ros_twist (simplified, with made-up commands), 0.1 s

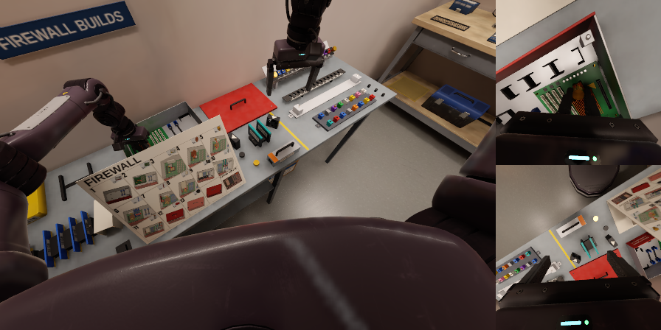R 536 -203 339, 0 0 -100, 0 100 0, 110. L 595 352 65, 0 0 -100, 8 100 0, 21. Base. Camera 122 -10 665, 48 -8 -87, -17 -99 0

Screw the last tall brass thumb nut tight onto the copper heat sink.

right_twist: {linear: {x: 0.000, y: 0.000, z: 0.000}, angular: {x: 0.00, y: 0.00, z: 0.00}}
right_gripper: {position: 0.110}
left_twist: {linear: {x: 0.000, y: 0.000, z: 0.000}, angular: {x: 0.01, y: 0.02, z: -2.03}}
left_gripper: {position: 0.010}
cmd_vel: {linear: {x: 0.000, y: 0.000}, angular: {z: 0.00}}
